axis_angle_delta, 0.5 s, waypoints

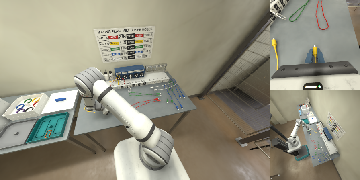R 478 175 16, 9 -71 -70, -99 -12 0, 13. Base. Head -17 47. Camera -2 126 747, 65 -20 -73, -29 -96 0

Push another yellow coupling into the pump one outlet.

position: 1.9 -1.4 5.9; rotation: 0.79 -0.26 -0.56 17.3; gripper: 0.0
base: 0.0 0.0 0.0
head: 0.0 -0.2
